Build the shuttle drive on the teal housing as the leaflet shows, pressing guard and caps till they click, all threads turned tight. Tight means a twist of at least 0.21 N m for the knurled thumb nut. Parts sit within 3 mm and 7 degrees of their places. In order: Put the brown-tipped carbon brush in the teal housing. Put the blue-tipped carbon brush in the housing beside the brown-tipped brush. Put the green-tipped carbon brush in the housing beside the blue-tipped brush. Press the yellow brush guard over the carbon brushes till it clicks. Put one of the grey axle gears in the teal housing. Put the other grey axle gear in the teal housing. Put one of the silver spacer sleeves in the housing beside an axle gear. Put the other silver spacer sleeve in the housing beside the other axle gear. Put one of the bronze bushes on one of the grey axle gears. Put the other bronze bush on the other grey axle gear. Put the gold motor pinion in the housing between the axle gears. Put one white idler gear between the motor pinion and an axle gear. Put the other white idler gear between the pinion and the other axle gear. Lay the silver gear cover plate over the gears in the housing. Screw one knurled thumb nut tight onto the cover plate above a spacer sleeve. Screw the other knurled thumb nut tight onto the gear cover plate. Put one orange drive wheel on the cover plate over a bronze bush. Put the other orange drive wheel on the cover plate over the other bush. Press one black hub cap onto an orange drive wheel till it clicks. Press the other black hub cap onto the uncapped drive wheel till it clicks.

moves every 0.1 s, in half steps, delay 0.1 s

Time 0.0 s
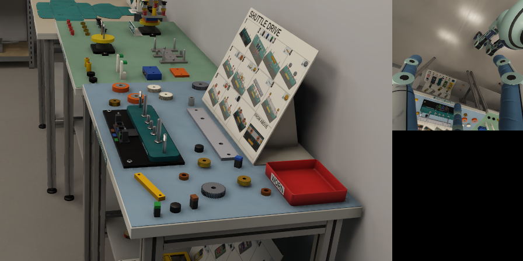C524 R356594544500600499483501598142t500418647i571541647m429541647e298543608

hold
B502499500
B507496501
B515493502
B523489503
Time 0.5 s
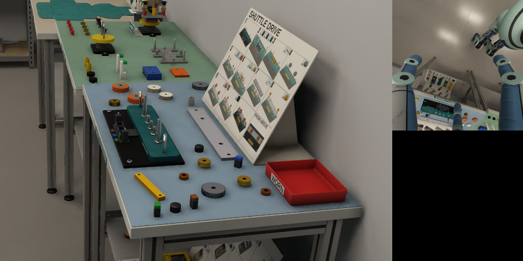C524 R359594543500600499482501598142t500418647i571541647m429541647e302543607

B530486504
B536483505
B541480506
B546478507
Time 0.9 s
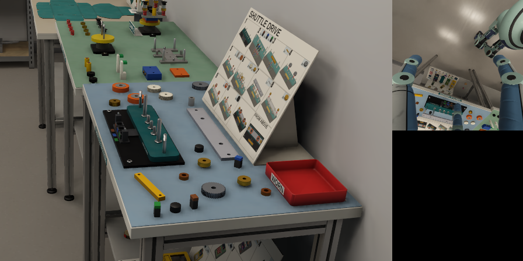C524 R374594540500600499481501598142t500418647i571541647m429541647e313543605

B552475508
B556473508
B559472508
B561471509
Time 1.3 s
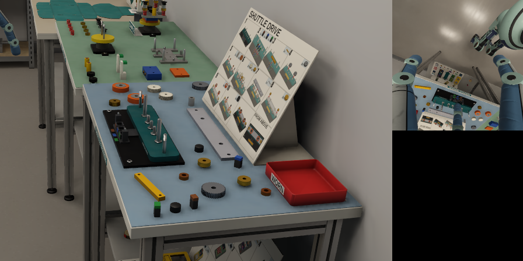C524 R404594535500600499479501598142t500418647i571541647m429541647e344543597

B563470509
B563470509
B562471509
B561471509
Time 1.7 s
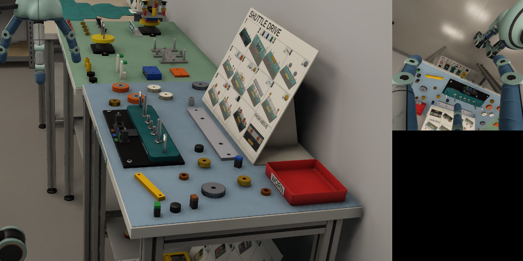C524 R437594530500600499476501597142t500418647i571541647m429541647e375543591

B560472509
B556473508
B551475507
B547478507
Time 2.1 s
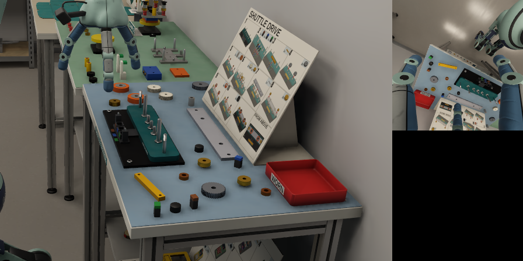C524 R466594527500600499473501596142t500418647i571541647m429541647e402543586

B542480506
B537482505
B530485504
B524489504
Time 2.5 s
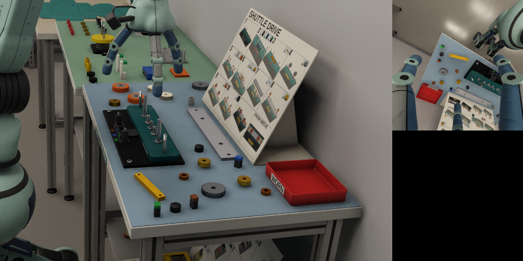C524 R485595525500600499472501596142t500418647i571541647m429541647e420543583

B516492503
B509496501
hold
hold
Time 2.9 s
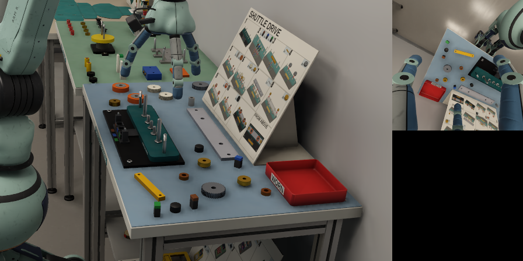C524 R490594525500600499471501596142t500418647i571541647m429541647e425543582

hold
hold
hold
hold
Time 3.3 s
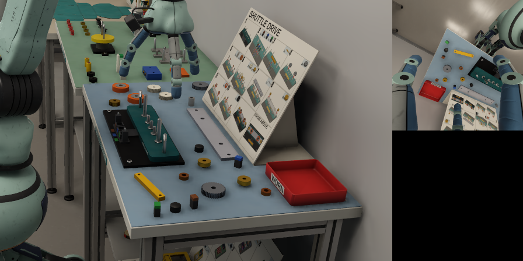C524 R490594525500600499471501596142t500418647i571541647m429541647e425543582

hold
R508518496500498500500t500511500i491495500m509495500
R517540490500496500500t500512500i490494500m510494500
R529564484500496500500t500511500i491495500m509495500
R538582478500494500500t500507499i491495499m509495499
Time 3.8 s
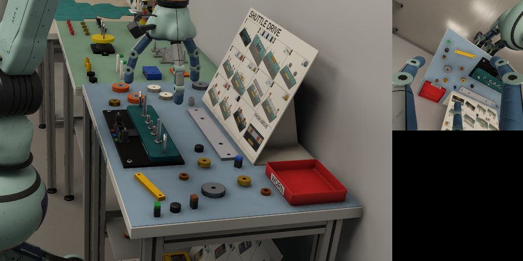C524 R492600523500600499469501595127t500429647i562536647m438536647e428544580

R542592476500492500500t500506500i491495500m509495500
R542594476500492500500t500505500i491495500m509495500
R540596474501492498500t500506500i490494500m510494500
R540596474501492498500t500507500i490494500m510494500
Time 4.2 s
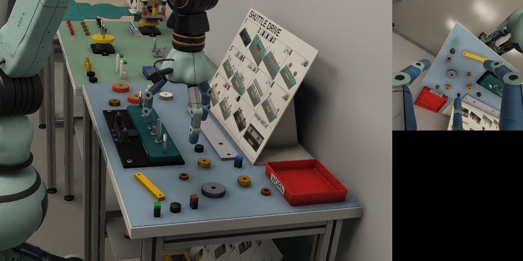C524 R502620518499600500464500593107t500436647i552530647m448530647e438549572

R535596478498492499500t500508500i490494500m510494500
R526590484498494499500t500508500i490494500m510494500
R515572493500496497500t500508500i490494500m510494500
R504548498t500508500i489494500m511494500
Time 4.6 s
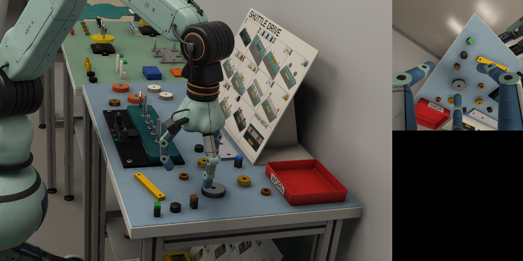C524 R508639514499600500459500591085t500444647i542524647m458524647e444554567

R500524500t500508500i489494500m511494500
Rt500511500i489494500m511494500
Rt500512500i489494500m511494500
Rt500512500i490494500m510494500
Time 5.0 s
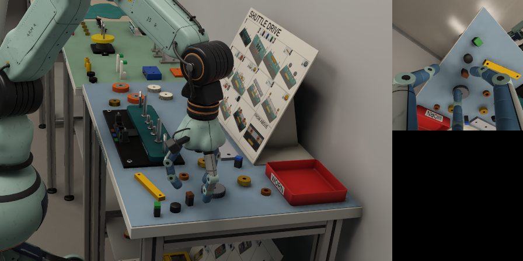C524 R509645514500600500459500591059t500455647i529517647m471517647e446555566

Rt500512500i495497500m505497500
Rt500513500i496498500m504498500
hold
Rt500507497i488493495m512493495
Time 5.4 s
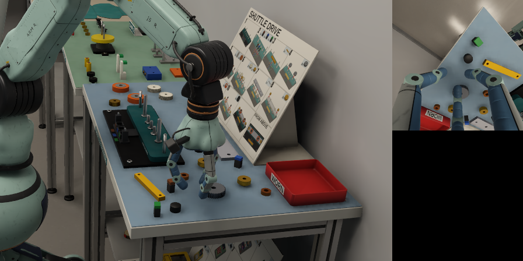C524 R509645514501600500459500591033t500473647i520512647m480512647e446555566

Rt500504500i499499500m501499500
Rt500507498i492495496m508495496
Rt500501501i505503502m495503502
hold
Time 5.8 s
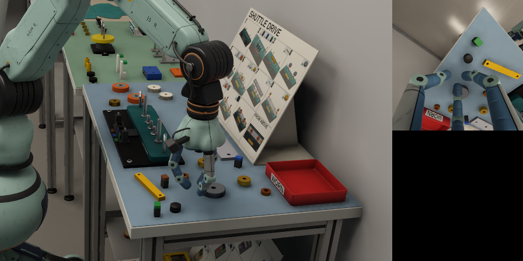C524 R509645514501600500459500591021t500479646i515509645m485509645e446555566

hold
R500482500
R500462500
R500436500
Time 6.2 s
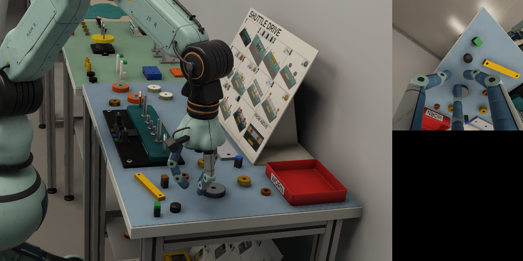C524 R509643514501600500459500591027t500478646i519511647m481511647e445554567

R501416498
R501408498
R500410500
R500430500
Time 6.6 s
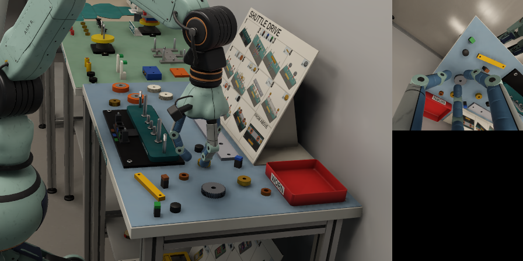C524 R509624514501600500459501591027t500478646i519511647m481511647e442552569

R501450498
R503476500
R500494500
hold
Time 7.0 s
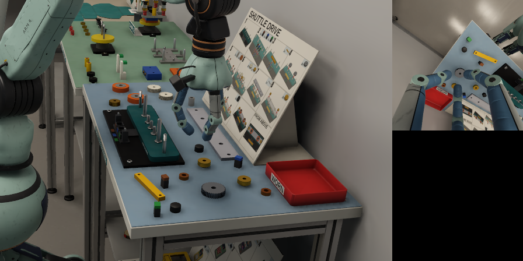C524 R509615514501600500459501591027t500478646i519511647m481511647e441552568

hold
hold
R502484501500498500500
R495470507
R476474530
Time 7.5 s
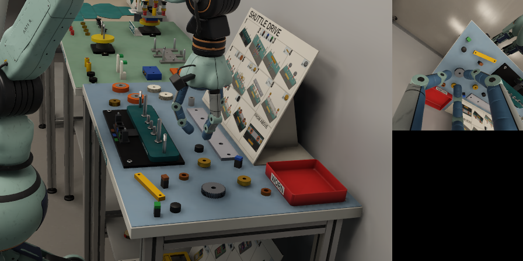C524 R509613514501600500458500591027t500478646i519511647m481511647e441551569

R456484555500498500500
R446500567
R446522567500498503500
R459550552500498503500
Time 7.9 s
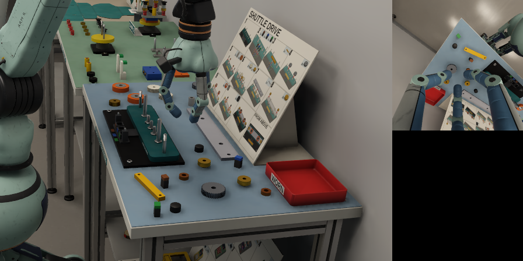C524 R501611524501600500457501590027t500478646i519511647m481511647e432546578

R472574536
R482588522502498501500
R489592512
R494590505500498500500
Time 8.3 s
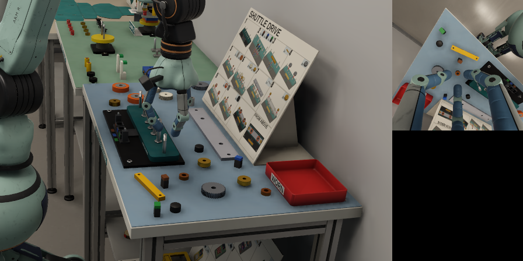C524 R493628533500600500456500590027t500478646i519511647m481511647e428544583

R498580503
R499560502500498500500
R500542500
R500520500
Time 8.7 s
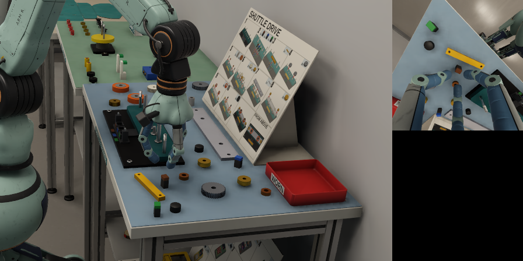C524 R493644533499600500454499589027t500478646i519511647m481511647e431545581

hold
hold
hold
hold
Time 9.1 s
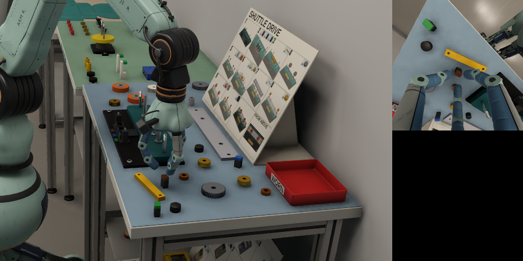C524 R493646533500600500454500589027t500478646i519511647m481511647e431545581

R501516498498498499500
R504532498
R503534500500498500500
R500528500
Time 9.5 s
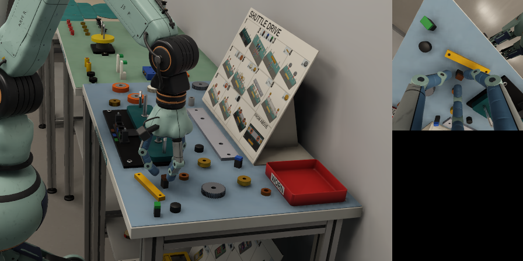C524 R494651533500600500453500588027t500478646i519511647m481511647e434546579

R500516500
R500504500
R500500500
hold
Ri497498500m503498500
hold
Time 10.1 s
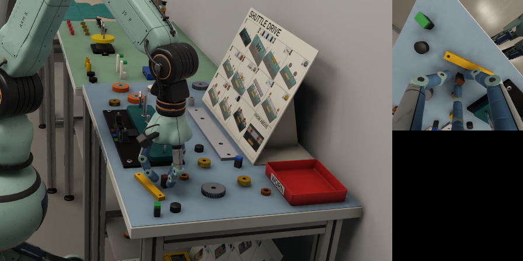C524 R493653533500600500453500588027t500478646i519511647m482511647e434547579

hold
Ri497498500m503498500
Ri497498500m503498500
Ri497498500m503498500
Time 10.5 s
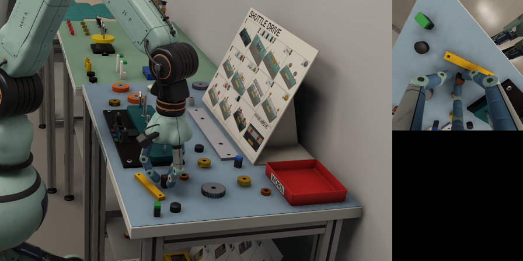C524 R493653533500600500453500588022t500478646i515509647m485509647e434547579

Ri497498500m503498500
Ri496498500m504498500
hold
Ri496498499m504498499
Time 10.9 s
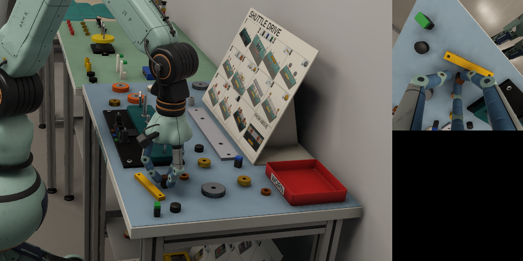C524 R493653533500600500453500588018t500478646i513507647m487507647e434547579

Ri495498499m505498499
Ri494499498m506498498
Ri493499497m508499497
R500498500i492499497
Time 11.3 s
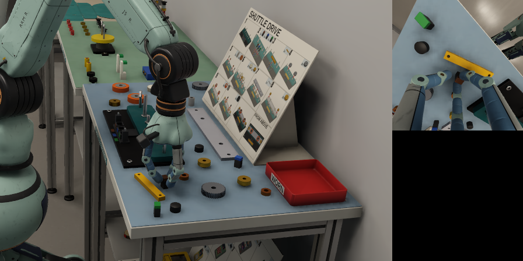C524 R493653533500600500453500588016t500478646i512506648m488506648e434547579

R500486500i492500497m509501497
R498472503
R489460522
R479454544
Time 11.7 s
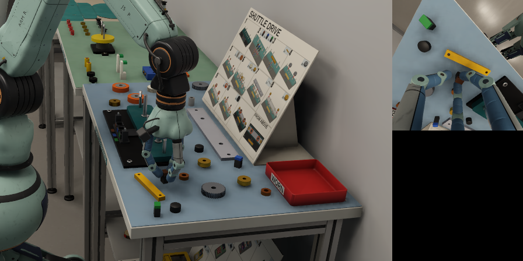C524 R492647535500600500453500588016t500478646i512506648m488507648e431545581

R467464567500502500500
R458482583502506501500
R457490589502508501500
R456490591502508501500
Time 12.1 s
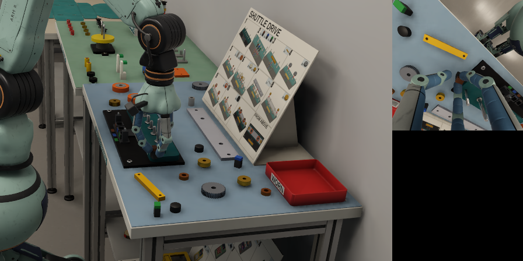C524 R485642549500600500456501590016t500478646i512506648m488507648e421542589

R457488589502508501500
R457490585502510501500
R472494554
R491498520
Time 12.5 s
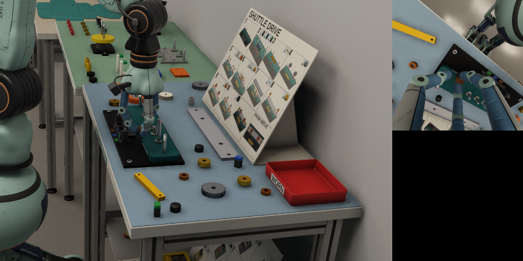C524 R476640568501600499462501592016t500478646i512506648m488507648e403540596

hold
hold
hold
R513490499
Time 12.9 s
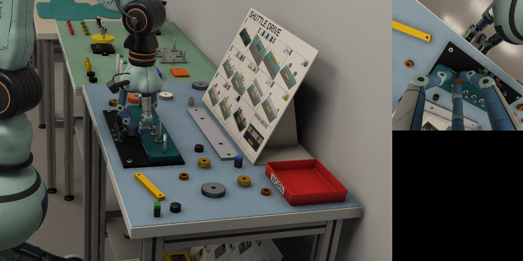C524 R476640569500600500462500592016t500478646i512506648m488507648e403540596

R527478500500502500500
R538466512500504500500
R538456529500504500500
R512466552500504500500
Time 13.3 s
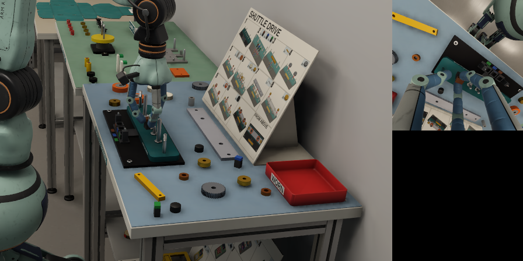C524 R483633572500600500464500593016t500478646i512506648m488507648e405540595

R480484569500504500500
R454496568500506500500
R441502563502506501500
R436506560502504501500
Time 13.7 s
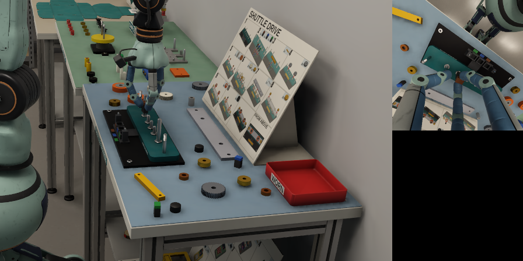C524 R477631585500600499467501595016t500478646i512506648m488507648e398539594

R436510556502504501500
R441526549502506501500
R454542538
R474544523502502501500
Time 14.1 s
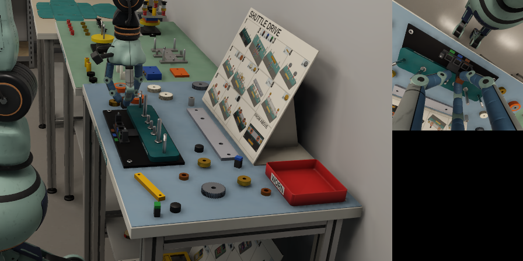C524 R463637597500600499471501596016t500478646i512506648m488507648e384540588

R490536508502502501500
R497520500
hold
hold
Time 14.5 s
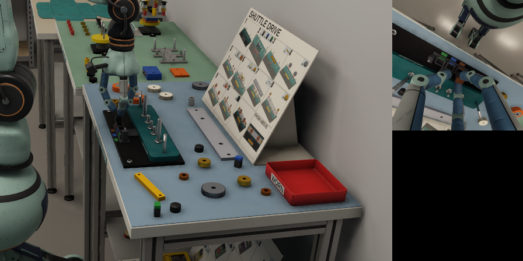C524 R461642598500600500472500596016t500478646i512506648m488507648e385540587

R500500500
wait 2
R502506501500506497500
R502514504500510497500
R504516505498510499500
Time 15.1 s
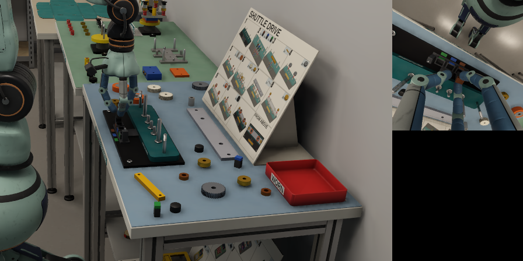C524 R462643598501600500475501597016t500478646i512506648m488507648e385540587

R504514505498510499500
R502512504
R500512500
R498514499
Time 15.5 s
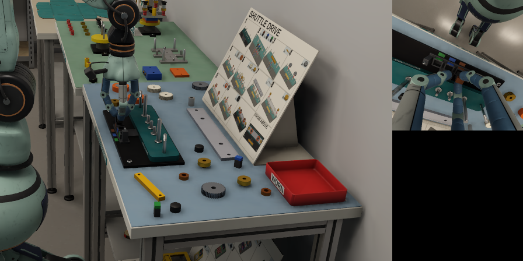C524 R462646599501600499480501598016t500478646i512506648m488507648e388539587

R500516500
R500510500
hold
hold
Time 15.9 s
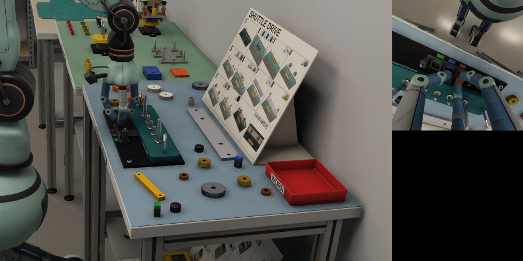C524 R462648599501600499480501598016t500478646i512506648m488507648e389539587

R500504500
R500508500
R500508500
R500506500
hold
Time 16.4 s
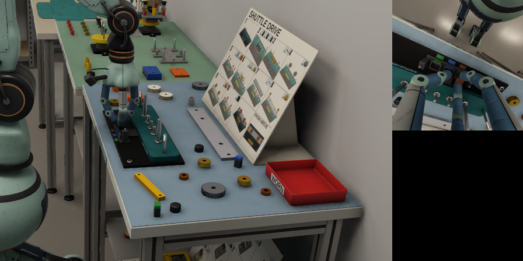C524 R462650599501600499480501598016t500478646i512506648m488507648e390539587

hold
Ri494500498m506500498
Ri498500499m502500499
Rt500499500i501501500m499501500
Rt500496500i503502500m497502500
R500500500t500496500i504502500m496502500
R500498500t500499500i503502500m497502500
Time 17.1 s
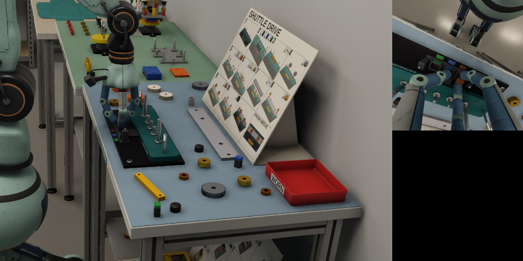C524 R462650599501600499480501598022t500475646i515507648m486509648e390539587

R500486500t500503500i506504499m494504499
R503470500500498500500i504503499m495502499
R512444494500490500500m497501499
R526430487500482500500i501501500
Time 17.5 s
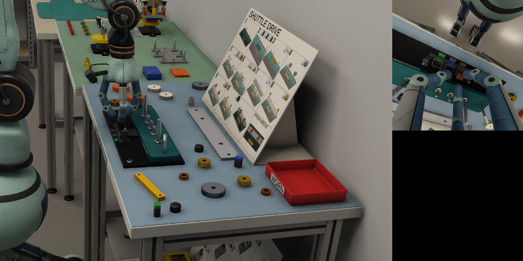C524 R463645599502600499478501598028t500478646i519510647m481511647e388539587

R554440475500478500500
R581460462502474501500
R595482455500474503500
R597496453499474502500
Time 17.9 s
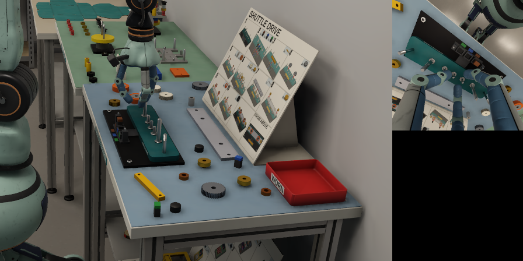C524 R479633591501600500459500591028t500478646i519511647m481511647e398539592

R598502451498474499500
R598504451500474497500
R597502453500474497500
R599502453498472499500
